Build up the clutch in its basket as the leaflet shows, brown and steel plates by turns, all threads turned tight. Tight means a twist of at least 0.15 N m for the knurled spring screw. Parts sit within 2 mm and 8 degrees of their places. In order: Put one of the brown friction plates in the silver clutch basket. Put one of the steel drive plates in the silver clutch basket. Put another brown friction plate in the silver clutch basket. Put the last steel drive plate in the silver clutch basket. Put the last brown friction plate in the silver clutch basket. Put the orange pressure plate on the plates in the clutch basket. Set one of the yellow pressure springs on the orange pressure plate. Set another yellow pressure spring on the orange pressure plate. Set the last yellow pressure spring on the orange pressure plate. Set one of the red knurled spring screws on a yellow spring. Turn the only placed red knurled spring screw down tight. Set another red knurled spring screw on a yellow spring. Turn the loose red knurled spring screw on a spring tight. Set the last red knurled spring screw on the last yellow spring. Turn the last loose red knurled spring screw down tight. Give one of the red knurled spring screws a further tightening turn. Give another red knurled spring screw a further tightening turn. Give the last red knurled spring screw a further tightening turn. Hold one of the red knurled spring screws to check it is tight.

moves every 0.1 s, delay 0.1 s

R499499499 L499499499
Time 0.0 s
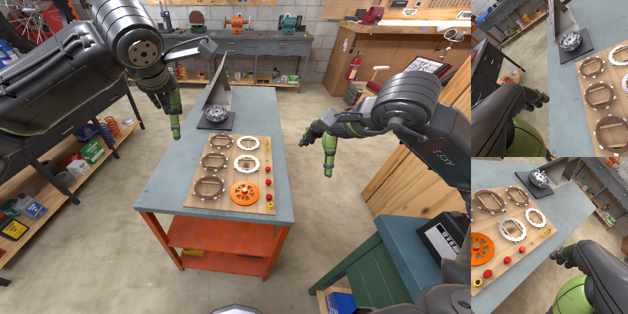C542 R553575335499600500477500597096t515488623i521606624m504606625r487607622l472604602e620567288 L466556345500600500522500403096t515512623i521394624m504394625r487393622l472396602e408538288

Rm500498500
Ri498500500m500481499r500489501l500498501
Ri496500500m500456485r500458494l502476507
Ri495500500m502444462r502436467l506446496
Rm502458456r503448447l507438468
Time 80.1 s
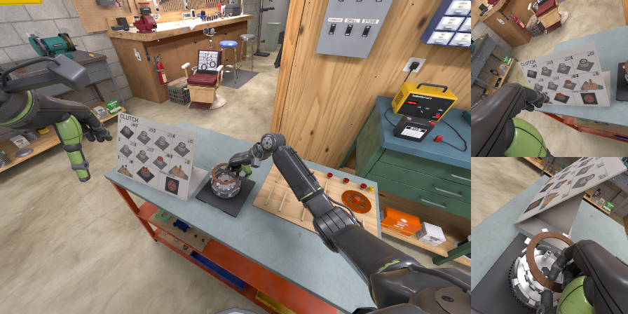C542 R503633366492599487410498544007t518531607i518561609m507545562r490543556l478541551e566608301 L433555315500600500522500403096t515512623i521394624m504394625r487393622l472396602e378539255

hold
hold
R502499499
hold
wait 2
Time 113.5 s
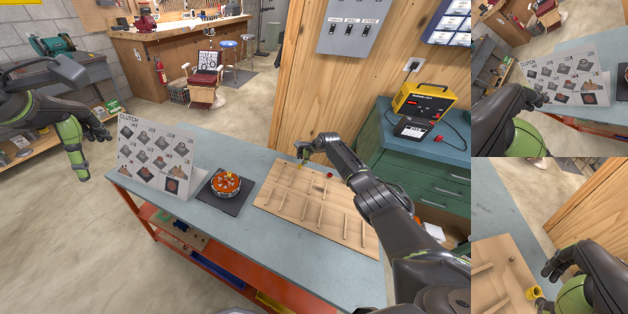C542 R583644407500600500496500600028t515525624i524568625m507568626r490540566l479539560e588590306 L433555315500600500522500403096t515512623i521394624m504394625r487393622l472396602e377539255

hold
hold
R499506497
R499513496
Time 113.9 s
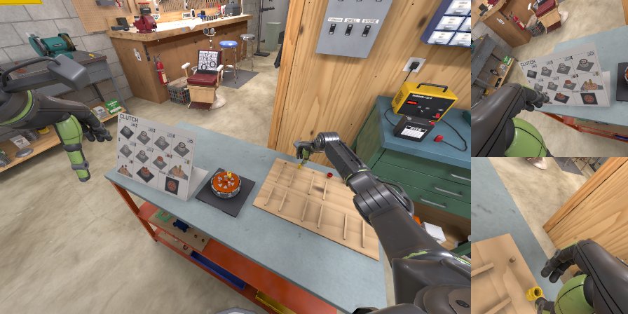C542 R582644407500600500496500600028t515525624i524568625m507568626r490540566l479539560e588590307 L433555315500600500522500403096t515512623i521394624m504394625r487393622l472396602e377539255

R500515496
R500510497500500500500
R500505498
hold
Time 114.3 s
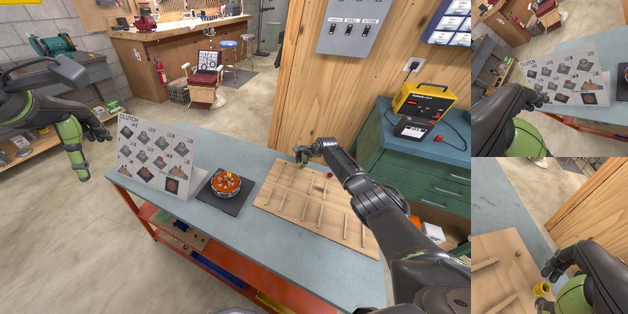C542 R582650406500600500496500600028t515525624i524568625m507568626r490540566l479539560e586592306 L433555315500600500522500403096t515512623i521394624m504394625r487393622l472396602e377539255

hold
hold
Rt500504500i500495500m500494499
hold
Ri500495500m500495500
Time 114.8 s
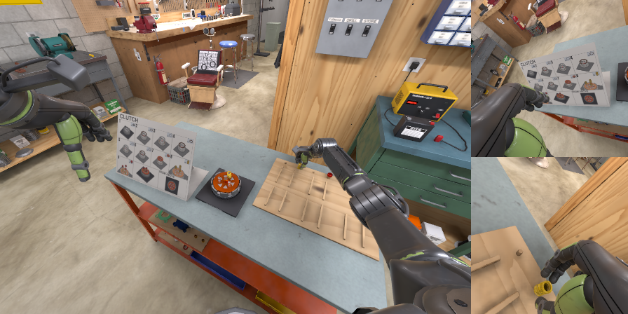C542 R582651406500600500496500600024t515527624i524566625m507565625r490540566l479539560e586592306 L433555315500600500522500403096t515512623i521394624m504394625r487393622l472396602e377539255

Rt500503500i500495500m500496500
Rt500503500i500495500m500496500
Rt500503500i500495500m500498500
Rt500503500i500495500m500501500
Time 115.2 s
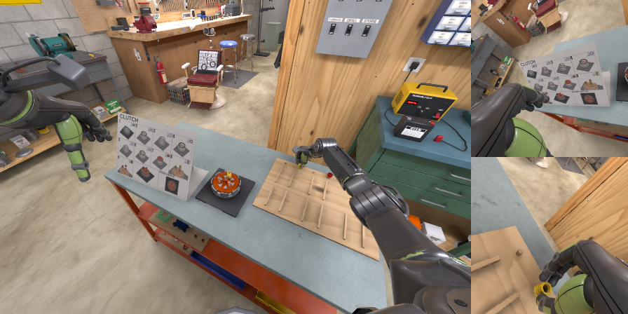C542 R582650406500600500496500600015t515531624i524560625m507561625r490540566l479539560e586592306 L433555315500600500522500403096t515512623i521394624m504394625r487393622l472396602e377539254

Rt500504500i500494500
Rt500502499i499499499m500497499
Rt501506498i499498498m499494498r500500498l500501498
Rt501506498m499493498r500500497l501500497
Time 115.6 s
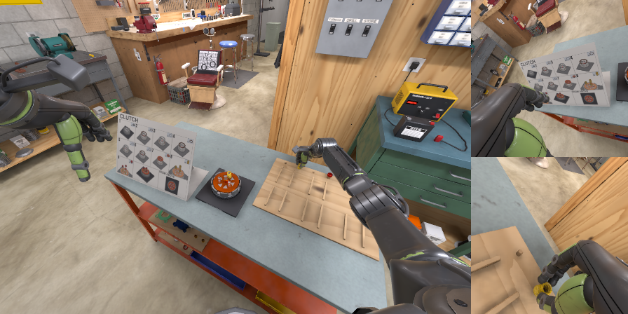C542 R582650406500600500496500600012t515532624i524557626m507561625r490540566l479539559e586592306 L433555315500600500522500403096t515512623i521394624m504394625r487393622l472396602e377539255

Rt501507498i499497499l501501497
R500493499r500500497l501501497
R500484499m500496499r500500497
R500475499l500500498
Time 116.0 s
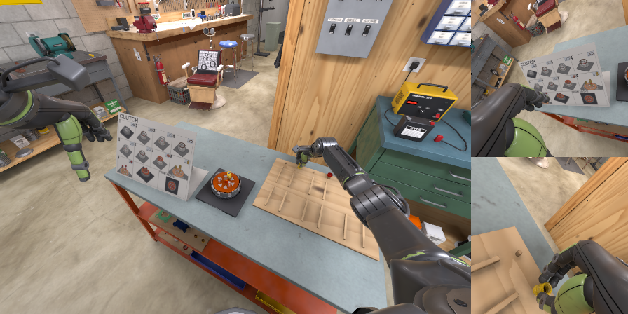C542 R582649406500600500496500600011t515533624i524557625m506560625r490540562l479540556e586592306 L433555315500600500522500403096t515512623i521394624m504394625r487393622l472396602e377539254

R500472499r500500497l500500498
R499469499
R499465499t500506499r500501497l500501498
R493465497
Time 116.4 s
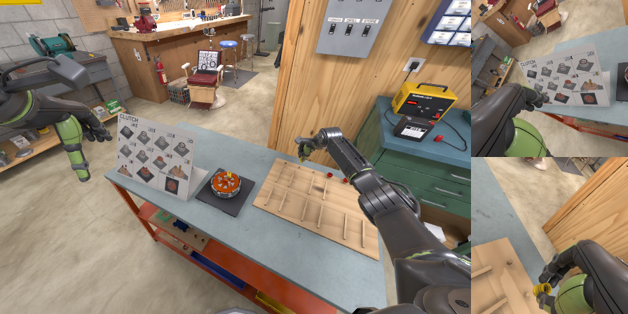C542 R582637406500600500496500600011t515533624i524557625m506560626r491540559l479540553e590590306 L433555315500600500522500403096t515512623i521394624m504394625r487393622l472396602e377539255

R481468493
R467476488t499506498r499501499l500501499e505498498
R456488484e500505497
R451496481500500501500t499508498i499496499m500495498r499501499e494511498
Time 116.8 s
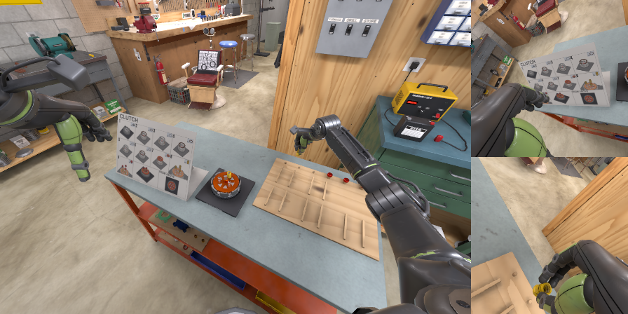C542 R572626402501600500496500600011t515533624i524557625m506560626r490542557l478542552e593587305 L433555315500600500522500403096t515512623i521394624m504394625r487393622l472396602e377539255

R448499481t500509497m500494497r500501499l500500499e489512499
R448498481t500510497e486510502
R448499481i499496498r500501499e483510503
R449499481i499495498e481509504
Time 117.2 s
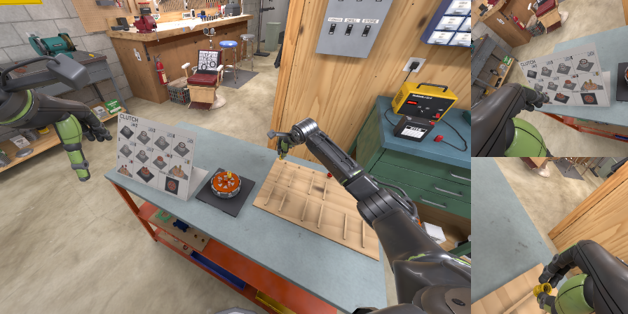C542 R550626395500600500496500600010t515533624i523557625m506560625r490542556l478542551e590592304 L433555315500600500522500403096t515512623i521394624m504394625r487393622l472396602e378539255

R449498481
R449498481t500508498i500497499m500495498
R449498481t500506498m500496498
R450498481
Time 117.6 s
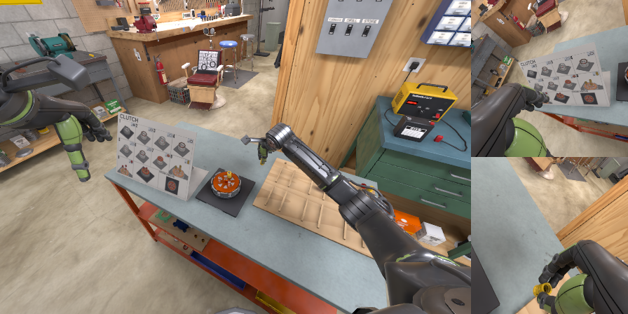C542 R528626387500600500496500600010t515533624i524557625m506560625r490543556l478542551e581596306 L433555315500600500522500403096t515512623i521394624m504394625r487393622l472396602e378539255

R449499481
R449499481
R450499481500500501500
R451499481e467501505
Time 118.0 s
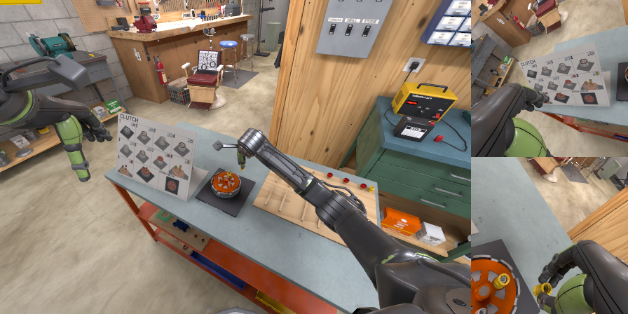C542 R507626379501600500496500600011t515533624i524557625m506560625r490543556l478542551e568599308 L433555315500600500522500403096t515512623i521394624m504394625r487393622l472396602e378539255

R451499481
R459499484
R471501488
R485502493
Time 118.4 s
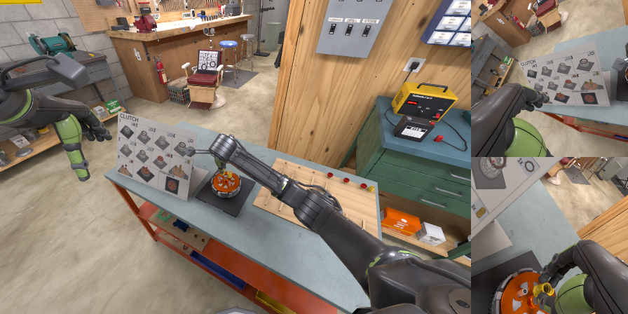C542 R488626372500600500496500600011t515533624i524557625m506560625r490543556l478542551e554600309 L433555315500600500522500403096t515512623i521394624m504394625r487393622l472396602e378539255

R495501497
hold
hold
hold
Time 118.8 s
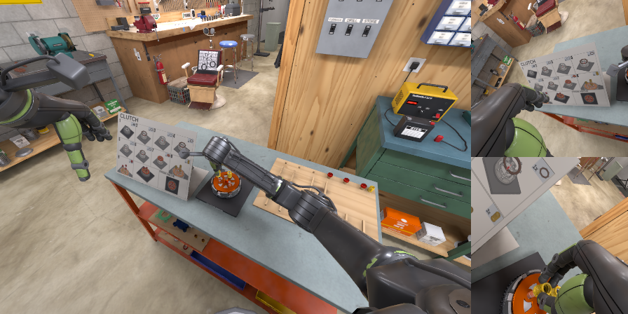C542 R485627371500600500496500600011t515533624i524557625m506560625r490543556l478542551e550600309 L433555315500600500522500403096t515512623i521394624m504394625r487393622l472396602e378539255

hold
hold
R503499500
hold
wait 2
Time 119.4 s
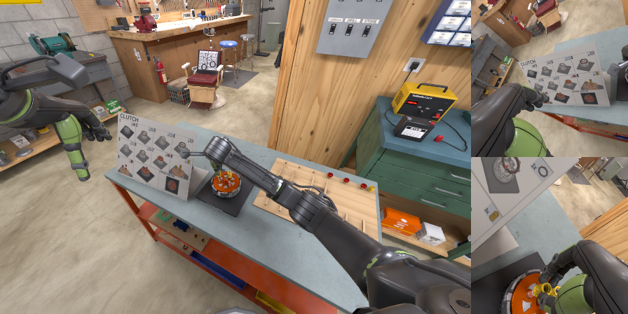C542 R485627371500600500496500600011t515533624i524557625m506560625r490543556l478542551e551600309 L433555315500600500522500403096t515512623i521394624m504394625r487393622l472396602e378539255

R500505499500500497500
R500511500500500495500
R500513500500500496500
R501512499
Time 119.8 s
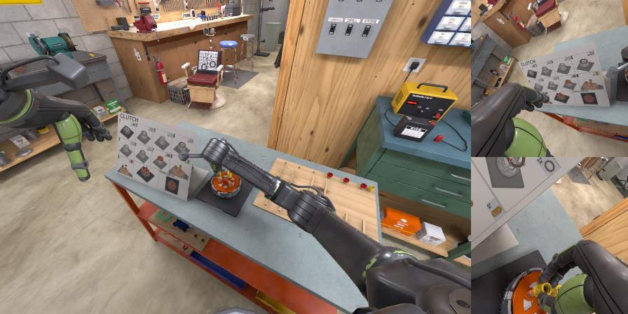C542 R485630371504600500496500600011t515533624i524557625m506560625r490543556l478542551e549600309 L433555315500600500522500403096t515512623i521394624m504394625r487393622l472396602e378539255

R501512498
R502512499
R501507499
hold
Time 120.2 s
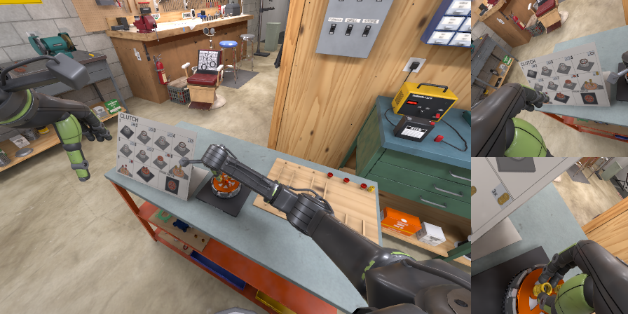C542 R485635371505600500496500600011t515533624i524557625m506560625r490543556l478542551e549602307 L433555315500600500522500403096t515512623i521394624m504394625r487393622l472396602e378539255

hold
hold
Rt500503499i500499499m500498499
R501499499t501500500i500499500m500499500
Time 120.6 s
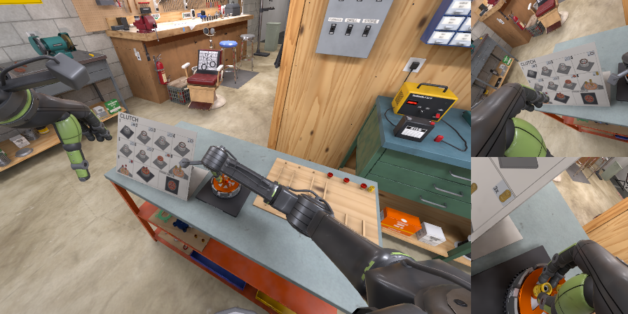C542 R485636371505600500496500600011t514533624i524557625m506560625r490543556l478542551e549602307 L433555315500600500522500403096t515512623i521394624m504394625r487393622l472396602e378539255

Rt500498500i500502500m500502500
Rt500496500i500504500m500504500
Rt500493500i501510500m500507500r500499502l500499501
Ri500510500m500507500r500497503l501497503
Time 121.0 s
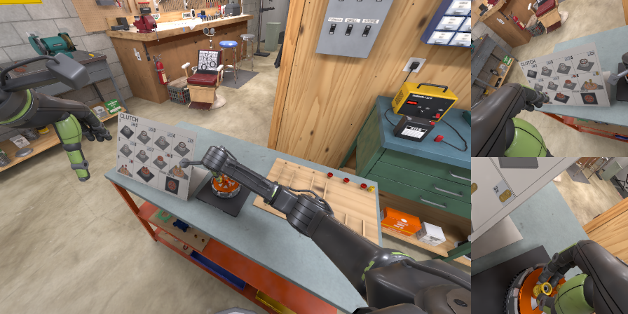C542 R485636371505600500496500600015t515530624i524559625m506562625r490543556l478542551e549602307 L433555315500600500522500403096t515512623i521394624m504394625r487393622l472396602e378539255

Rt500497500m500504500r500498506l500499504
Rr500499504l501499503
R504493499r500500503l500501504
R509483499500501500500t500500501r500500502l501499504
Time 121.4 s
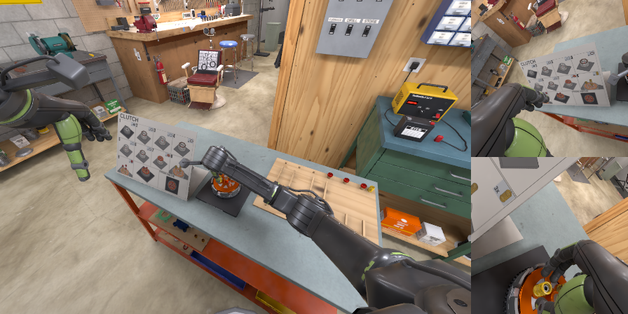C542 R485636371505600500496500600028t515525624i524568625m506568625r490540561l478540555e549602307 L433555315500600500522500403096t515512623i521394624m504394625r487393622l472396602e378539255

R523481500r500500502l501499504
R541489500500502501500r500500502e534500500
R553498500r500500502e545503495
R557501500500501501500r500500502l500500501e546503491
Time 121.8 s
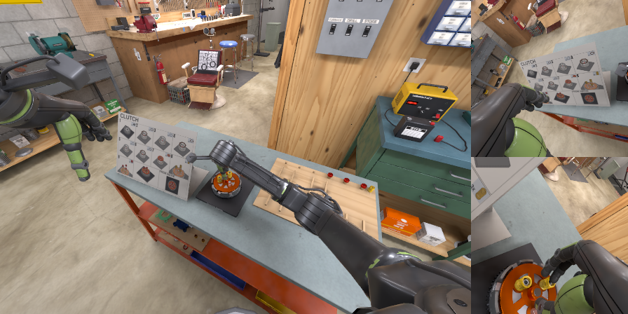C542 R495631371505600500498500600028t514525625i524569625m506568625r490540564l479539559e557602308 L433555315500600500522500403096t515512623i521394624m504394625r487393622l472396602e378539255

R556502499500501500500r500500502e545502488
R555502499500502500500e543500487
R555503499e542498485
R555502499500502500500e542495483
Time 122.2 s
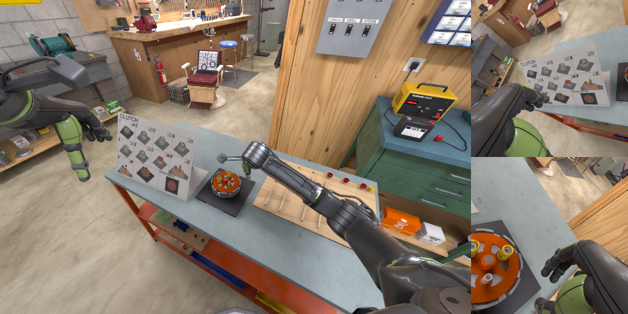C542 R518632371504600500500500600028t514525625i524569625m506568625r490540566l479539560e577603303 L433555315500600500522500403096t515512623i521394624m504394625r487393622l472396602e378539255

R555502499
R555502500500501501500
R555502500500502501500
R555502499
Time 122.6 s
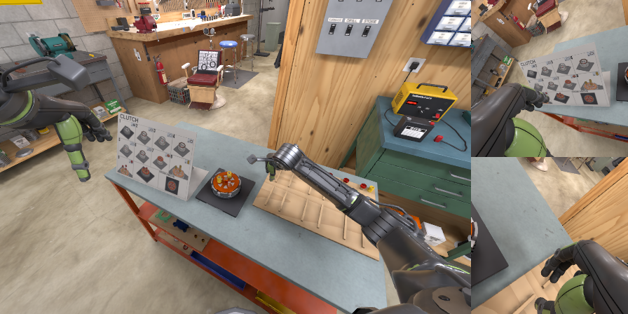C542 R541633371503600500502500600028t514525625i524569625m506568625r490540566l479539560e595600295 L433555315500600500522500403096t515512623i521394624m504394625r487393622l472396602e378539255

R555502498500501500500
R555501499500501500500
R555501499500502500500
R555502499500502500500
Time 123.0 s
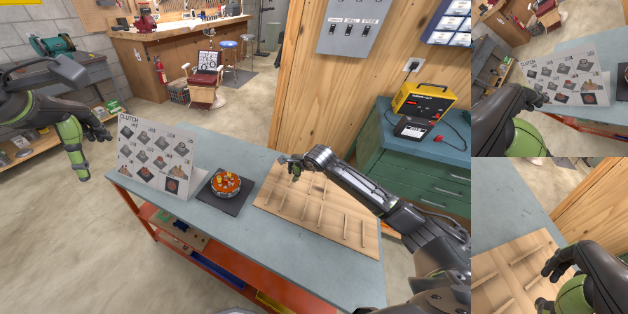C542 R564634371503600500504500600028t514525625i524569625m506568625r490540566l479539560e609594286 L433555315500600500522500403096t515512623i521394624m504394625r487393622l472396602e377539255

R555502499e524478482
R554502498500502500500e522476484
R554502498
R554502498
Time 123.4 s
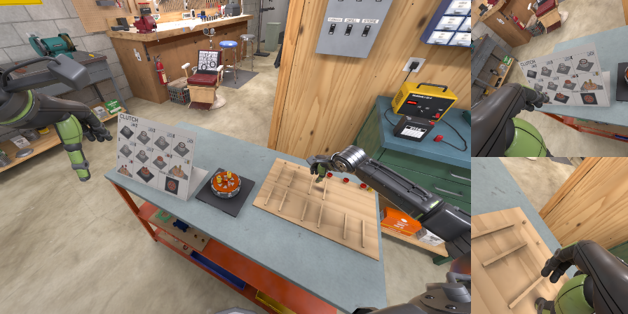C542 R588635371502600500507500600028t514525625i524569625m506568625r490540566l479539560e619584278 L433555315500600500522500403096t515512623i521394624m504394625r487393622l472396602e377539255

R554502498501502500500
R554502498
R554502498500502500500
R555502498
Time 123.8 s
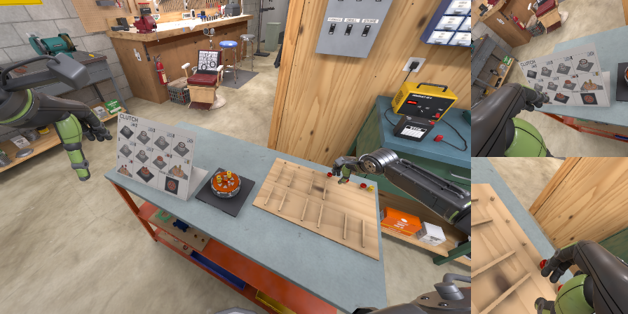C542 R611637371501600500509500600028t514525625i524569625m506568625r490540566l479539560e625576273 L433555315500600500522500403096t515512623i521394624m504394625r487393622l472396602e377539255

R554502498500502500500
R554502498
R553503498500502500500
R551505498
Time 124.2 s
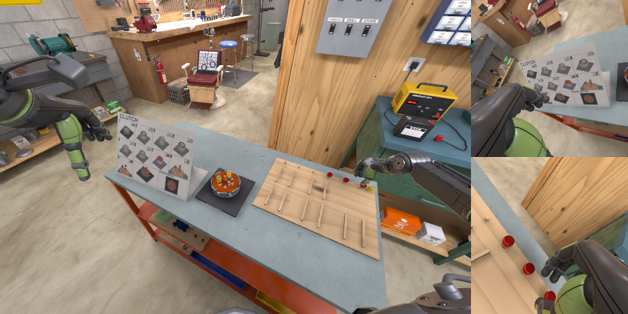C542 R635638371500600500511500599028t514525625i524569625m506568625r490540566l479539560e625575273 L432555315500600500522500403096t515512623i521394624m504394625r487393622l472396602e377539255

R539509497499501499500
R521514497
R507513498500501499500
R501506499
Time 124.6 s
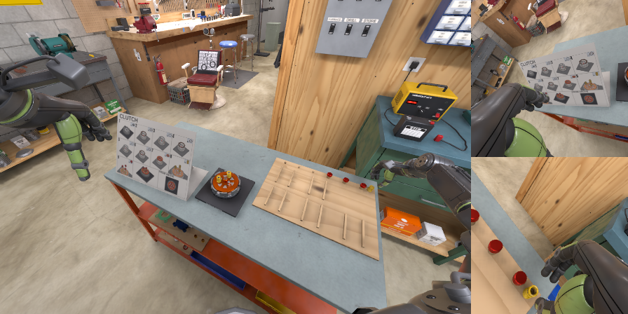C542 R651642371500600500513500599028t514525625i524569625m506568625r490540566l479539560e620580279 L432555315500600500522500403096t515512623i521394624m504394625r487393622l472396602e377539255

hold
hold
hold
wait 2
R498497498
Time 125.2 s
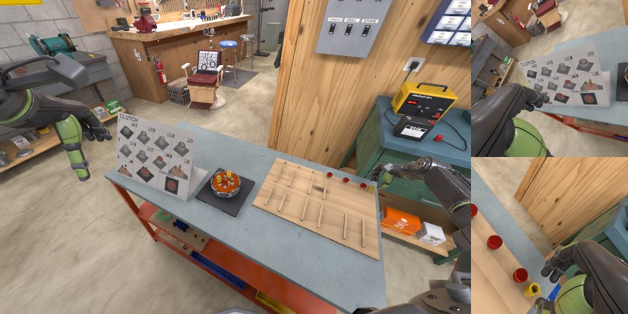C542 R652644371500600500514500599028t514525625i524569625m506568625r490540566l479539560e620581280 L432555315500600500522500403096t515512623i521394624m504394625r487393622l472396602e377539255

hold
hold
hold
hold
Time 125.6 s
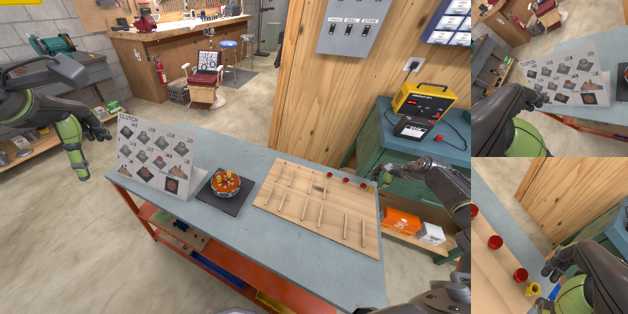C542 R652644371500600500514500599028t514525625i524569625m506568625r490540566l479539560e620581279 L432555315500600500522500403096t515512623i521394624m504394625r487393622l472396602e377539255

Re495509501
Re492514502
R499500498e492514503
R500499498e492513503
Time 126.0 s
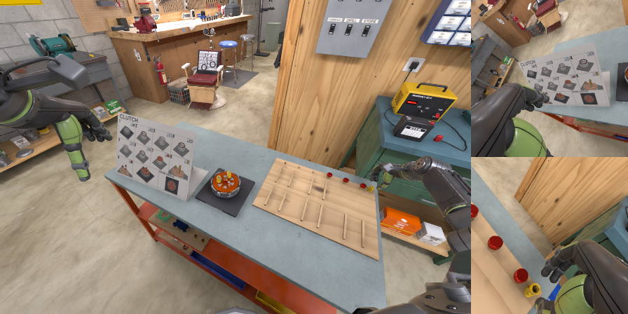C542 R652644371500600500513500599028t514525625i524569625m506568625r490540566l479539560e618584279 L432555315500600500522500403096t515512623i521394624m504394625r487393622l472396602e377539255

Re491514504
Re490513505
R499499498e489513506
Re488513507
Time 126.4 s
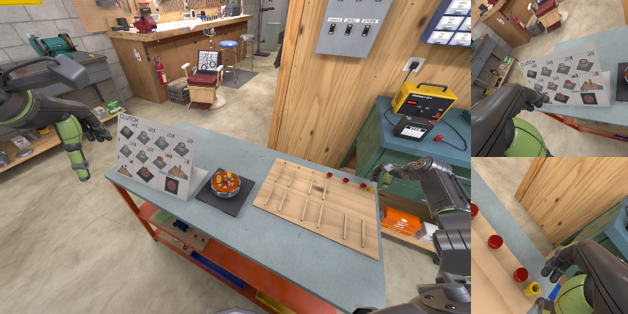C542 R652644371500600501513499599028t514525625i524569625m506568625r490540566l479539560e615590280 L432555315500600500522500403096t515512623i521394624m504394625r487393622l472396602e377539255

R499499499499500500500e487510508
Re488508509
R499498498
hold
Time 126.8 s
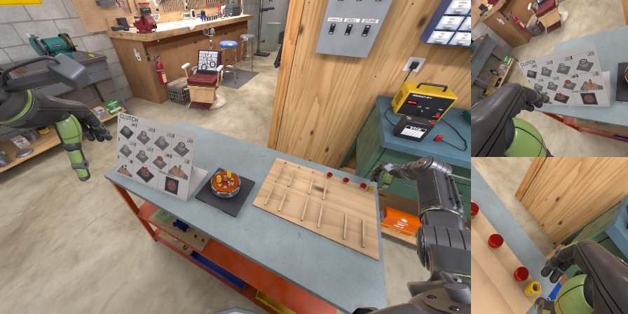C542 R652644371500600500513500599028t515525625i524569625m506568625r490540566l479539560e610594283 L432555315500600500522500403096t515512623i521394624m504394625r487393622l472396602e377539255

hold
R499498499
hold
R499500500
R497506501
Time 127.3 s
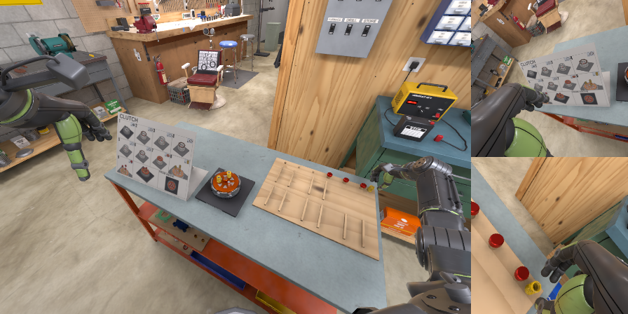C542 R652644371500600500513500599028t514525625i524569625m506568625r490540566l479539560e610595283 L432555315500600500522500403096t515512623i521394624m504394625r487393622l472396602e377539255

R494512502
R495514501
R497511500
R499505499
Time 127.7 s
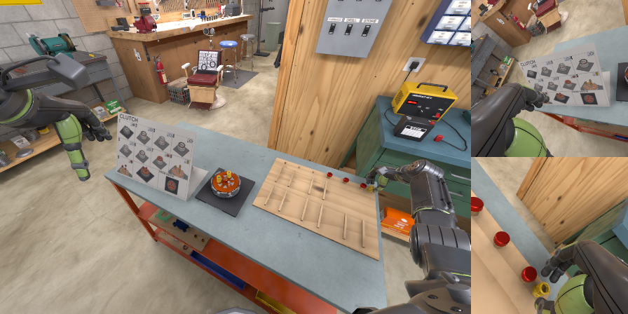C542 R650649372500600500513500599028t514525625i524569625m506568625r490540566l479539560e608596285 L432555315500600500522500403096t515512623i521394624m504394625r487393622l472396602e377539255

hold
hold
Rt501506500i500497501m500495500
hold
Rt500506500i499496500m500495500
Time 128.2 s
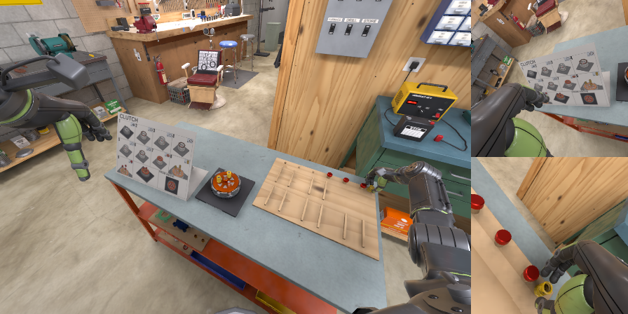C542 R650650372500600500513500599024t515528625i524568626m506566625r490540566l479539560e607596285 L432555315500600500522500403096t515512623i521394624m504394625r487393622l472396602e377539255

Rt500505500i499494500m500495500
Rt500505500i500494500m500495500
Rt500505500i500495500m500495500
Rt500500499i500494500m501500500
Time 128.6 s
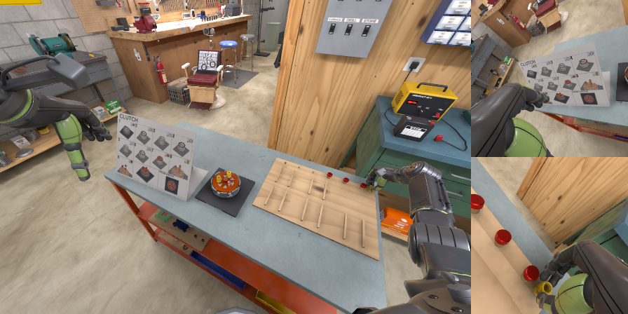C542 R650650372500600500513500599013t515533625i524561626m506561626r490540566l479539560e608596285 L432555315500600500522500403096t515512623i521394624m504394625r487393622l472396602e377539255

Ri500494499m500501499
Rt500503499i500497499m500498499
Rt501509498i500499499m500495498r500500499l500500499
Rt501513497i499499499m500494498r500500497l501500497
